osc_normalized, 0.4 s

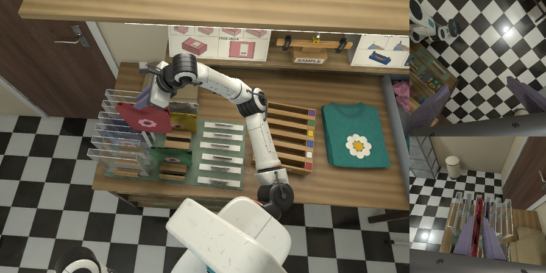R 563 -161 499, 51 37 -77, 58 -81 -1, 18. L 260 529 332, 8 -6 -100, -7 100 -6, 128. Base. Camera 109 22 1253, 26 -29 -92, -74 -67 -1

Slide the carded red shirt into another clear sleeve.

[0.170, 0.567, -0.011, 0.000, 0.000, 0.000, 1.00, 0.000, 0.000, 0.000, 0.000, 0.000, 0.000, -1.00, 0.000, 0.000, 0.000]
